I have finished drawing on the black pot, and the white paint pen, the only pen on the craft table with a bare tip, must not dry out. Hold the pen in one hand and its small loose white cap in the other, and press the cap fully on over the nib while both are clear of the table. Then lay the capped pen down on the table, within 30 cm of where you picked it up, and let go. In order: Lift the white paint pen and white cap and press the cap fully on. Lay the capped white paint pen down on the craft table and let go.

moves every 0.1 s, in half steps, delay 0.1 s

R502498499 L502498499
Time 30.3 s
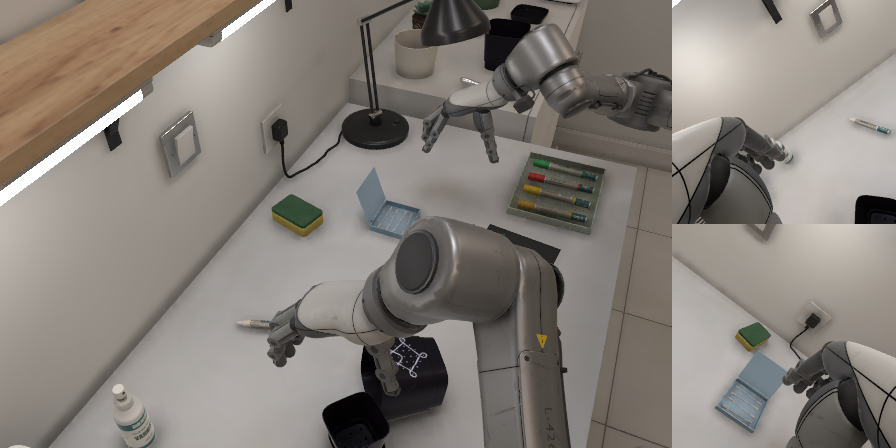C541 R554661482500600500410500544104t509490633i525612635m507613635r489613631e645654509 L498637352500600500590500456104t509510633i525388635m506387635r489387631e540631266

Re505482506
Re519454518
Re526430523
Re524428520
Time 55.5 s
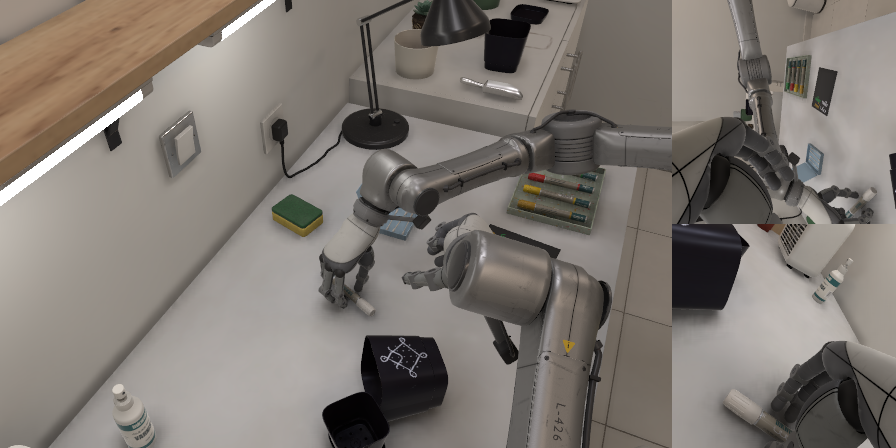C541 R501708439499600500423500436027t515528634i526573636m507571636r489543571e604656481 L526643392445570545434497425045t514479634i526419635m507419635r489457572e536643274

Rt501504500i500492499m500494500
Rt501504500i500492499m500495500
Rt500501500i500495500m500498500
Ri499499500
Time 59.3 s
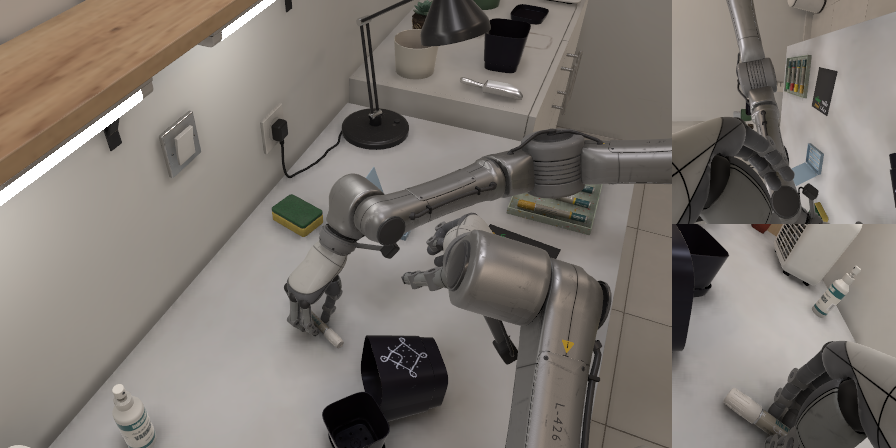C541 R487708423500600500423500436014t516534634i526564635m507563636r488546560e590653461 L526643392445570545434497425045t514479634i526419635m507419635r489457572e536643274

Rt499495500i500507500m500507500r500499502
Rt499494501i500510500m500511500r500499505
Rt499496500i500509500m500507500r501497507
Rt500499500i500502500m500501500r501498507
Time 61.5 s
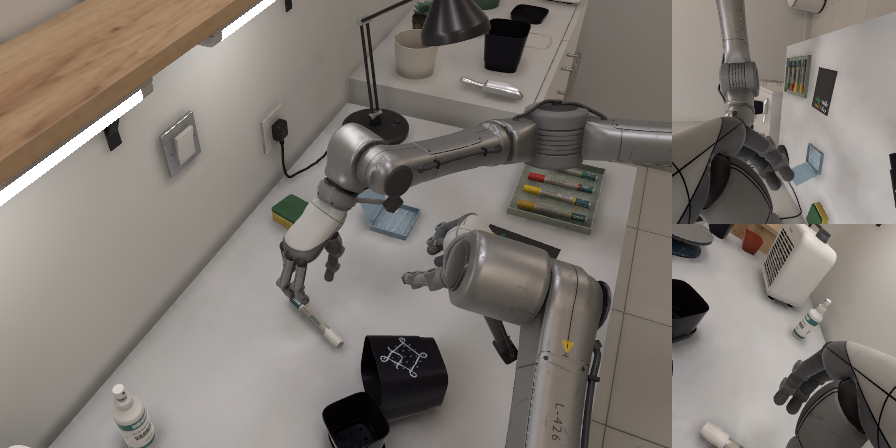C541 R487684423500600500423500436045t514520634i526581635m507581635r489543571e589642465 L526643392445570545434497425045t514479634i526419635m507419635r489457572e536643274

done
